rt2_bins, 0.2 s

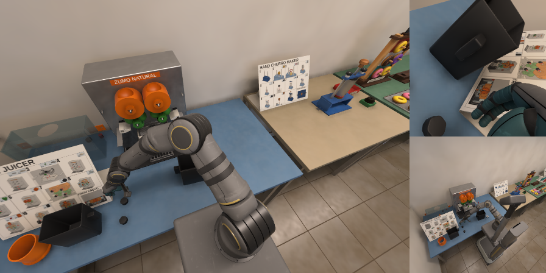R 386 381 98, 13 -14 -98, 12 98 -13, 46, tips 13 10 105, 18 69 105, 3 69 105. Base. Camera 11 132 784, 60 -23 -77, -36 -93 0

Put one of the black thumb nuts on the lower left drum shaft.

0 125 134 117 143 140 114 110 128 128 128 128 128 128 128 128 128 128 128 128
